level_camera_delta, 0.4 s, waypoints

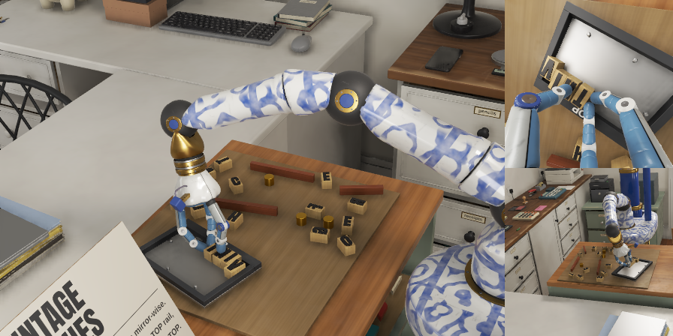R -130 945 1206, 15 94 -29, -67 32 67, 24, tips 0 -37 147, 10 6 146, -10 6 147. Base. Camera 988, -2 54 84, 100 5 0

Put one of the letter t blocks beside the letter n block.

R502499498500500500501i500500500m500499499 B500500500
